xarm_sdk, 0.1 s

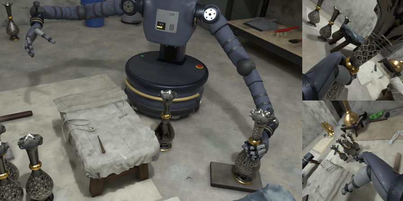R 529 -504 490, 25 81 -54, 87 -43 -24, 96, tips 15 -12 123, 21 106 124, 4 106 125, -13 107 122, -28 104 102. L 582 528 223, 55 -80 -23, -82 -57 2, 0, tips 15 -36 122, 19 -49 125, 4 -50 121, -12 -59 120, -26 -79 108. Camera 1656 392 1056, -81 -24 -53, -31 95 6
right.set_servo_cartesian([529.2, -503.5, 490.1, -156.2, -54.0, 44.2])
right.set_gripper_position(850)
right.move_thumb(15.0, -12.1, 123.1)
right.move_index(21.1, 105.7, 124.2)
right.move_middle(4.0, 106.4, 125.3)
right.move_ring(-12.5, 106.7, 121.6)
right.move_little(-28.1, 104.4, 102.2)
left.set_servo_cartesian([582.5, 528.3, 223.4, 175.3, -76.8, -50.4])
left.set_gripper_position(0)
left.move_thumb(15.3, -35.8, 121.7)
left.move_index(18.7, -48.9, 124.7)
left.move_middle(4.3, -50.1, 121.0)
left.move_ring(-11.6, -59.2, 120.3)
left.move_little(-26.0, -79.5, 108.1)

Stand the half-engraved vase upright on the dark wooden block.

right.set_servo_cartesian([529.4, -503.3, 490.2, -156.3, -53.9, 44.3])
right.move_thumb(14.9, -12.0, 123.1)
right.move_index(21.1, 105.6, 124.3)
right.move_ring(-12.6, 106.7, 121.6)
left.set_servo_cartesian([581.9, 527.9, 221.6, 174.4, -76.9, -49.5])
left.set_gripper_position(44)
left.move_thumb(15.3, -32.8, 121.7)
left.move_index(17.7, -52.9, 124.7)
left.move_middle(4.4, -55.1, 122.0)
left.move_ring(-11.6, -64.2, 120.3)
left.move_little(-28.0, -82.5, 108.1)
